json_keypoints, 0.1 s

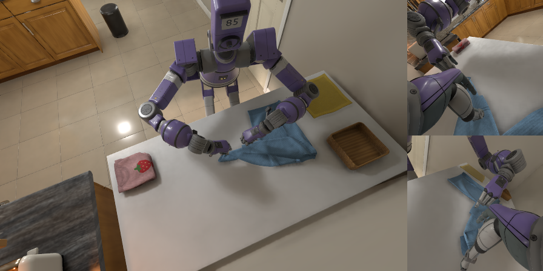R 484 -93 880, 0 0 -100, -16 99 1, 64, tips 15 -7 124, 15 100 125, 6 44 75, -10 40 66. L 439 66 861, 0 0 -100, -9 100 0, 24, tips 15 -20 124, 15 -74 125, 6 -43 74, -10 -40 66. Base. Camera 888 -149 1833, -47 -2 -88, 13 99 -9
{"right": {"points": [484.2, -93.4, 999.8, 490.4, -134.3, 879.6, 477.3, -51.3, 880.1], "thumb": [15.1, -7.1, 124.3], "index": [15.3, 100.2, 125.2], "middle": [6.1, 43.7, 74.7], "ring": [-9.7, 40.5, 66.3]}, "left": {"points": [438.5, 65.3, 980.8, 437.0, 87.5, 860.9, 440.9, 43.9, 860.8], "thumb": [15.0, -20.1, 124.4], "index": [15.5, -74.3, 125.5], "middle": [6.0, -43.4, 73.9], "ring": [-10.1, -39.7, 66.1]}, "base": [0.0, 0.0, 0.000]}

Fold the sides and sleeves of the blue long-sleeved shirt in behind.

{"right": {"points": [485.7, -92.0, 996.8, 494.2, -126.2, 876.9, 477.9, -58.2, 876.8], "thumb": [15.1, 5.9, 127.3], "index": [15.3, 85.2, 128.2], "middle": [6.1, 43.7, 71.7], "ring": [-9.7, 40.5, 63.3]}, "left": {"points": [438.5, 65.3, 977.8, 437.0, 87.5, 857.9, 440.9, 43.8, 857.8], "thumb": [15.1, -19.7, 124.5], "index": [15.4, -74.5, 125.5], "middle": [5.9, -43.5, 74.1], "ring": [-10.1, -39.7, 66.2]}}
